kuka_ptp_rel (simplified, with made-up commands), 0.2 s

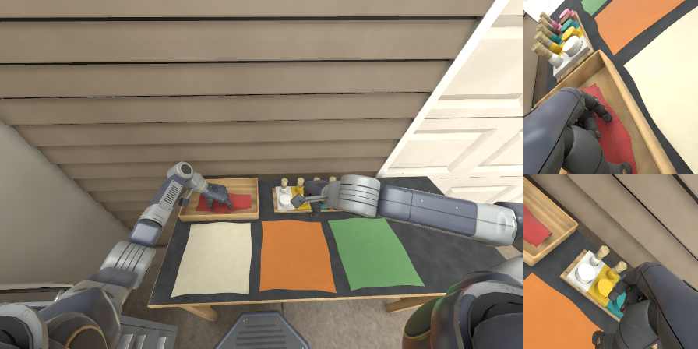R joints 59 87 -94 129 50 -74 70, 418 -165 205, 0 0 -100, 100 8 0, 29, tips 15 17 125, 15 77 125, 6 44 74, -10 40 66, -21 39 59. L joints 26 47 -44 51 67 -86 -86, 547 157 21, 0 0 -100, 1 100 0, 40, tips 15 -9 124, 15 -84 126, 6 -44 74, -10 -40 66, -21 -39 60. Torso joints 610. Base. Camera 114 -4 673, 70 -3 -72, -4 -100 0

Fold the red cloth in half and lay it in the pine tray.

R: PTP_REL {A1 -0.04, A2 0.01, A3 0.02, A4 -0.11, A5 0.06, A6 0.03, A7 -0.06}
R: GRIP(28.9)
L: PTP_REL {A1 -0.20, A2 0.08, A3 0.04, A4 -0.40, A5 0.03, A6 0.17, A7 -0.17}
L: GRIP(39.6)
L: SET_index({index_x -0.1, index_y -0.9, index_z -0.2})
